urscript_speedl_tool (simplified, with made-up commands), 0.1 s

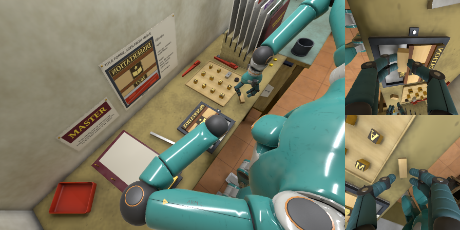R 321 680 532, -1 100 -1, 100 1 -3, 29, tips 0 -23 145, 12 22 146, -12 23 147. L 96 677 300, -2 96 29, -75 -21 63, 15, tips 0 17 144, 12 -16 146, -12 -16 146. Base. Camera 740, -7 85 52, 100 8 0

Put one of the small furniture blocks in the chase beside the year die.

right: speedl(in_tool([0.005, 0.000, 0.010, 0.00, 0.00, 0.00]), a=5)
right: rq_move(195)
right: set_thumb([0.000, -0.014, 0.007])
right: set_index([0.000, 0.010, 0.000])
right: set_middle([0.000, 0.010, -0.005])
left: speedl(in_tool([0.003, -0.008, 0.024, -0.06, 0.04, 0.07]), a=5)
left: rq_move(254)
left: set_thumb([0.000, 0.000, 0.000])
left: set_index([0.000, 0.000, 0.000])
left: set_middle([0.000, 0.000, 0.000])
set_base([0.000, 0.000, 0.00])
